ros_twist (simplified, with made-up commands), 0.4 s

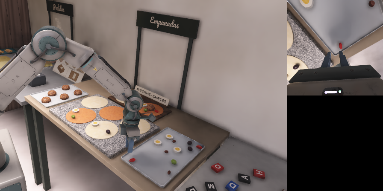R 565 -185 884, -1 0 -100, -33 -95 0, 26. Base. Camera 110 -804 1489, 58 70 -42, 80 -60 9

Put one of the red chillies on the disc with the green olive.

twist: {linear: {x: 0.013, y: -0.058, z: -0.012}, angular: {x: -0.01, y: 0.00, z: 0.14}}
gripper: {position: 0.026}
cmd_vel: {linear: {x: 0.000, y: 0.000}, angular: {z: 0.000}}
